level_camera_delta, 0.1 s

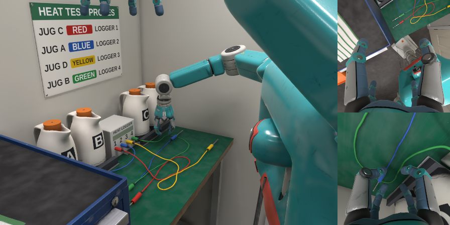R -17 468 1066, 1 99 15, -72 -9 69, 44, tips 0 -29 123, 29 0 123, 0 29 123, -29 0 123. L -89 -11 531, 0 100 0, 19 0 98, 126, tips 0 73 123, 73 0 123, 0 -73 123, -73 0 123. Base. Camera 532, 0 34 94, 100 0 0

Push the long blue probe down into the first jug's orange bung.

R514501514500519500501t500500500i500500500m500501500r500500500 L500500500
